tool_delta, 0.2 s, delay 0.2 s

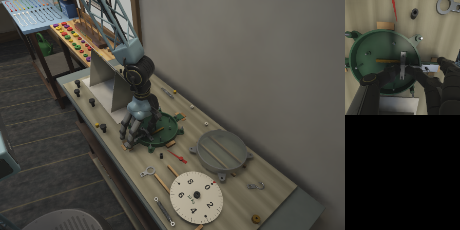R -99 674 622, 2 100 -2, -79 0 -62, 10, tips 0 -17 175, 30 96 175, 0 16 177, -30 96 175. Camera 722, 1 69 72, 100 -1 0

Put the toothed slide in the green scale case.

R500500501500500500509t500493501i500503499m500502501r500503499
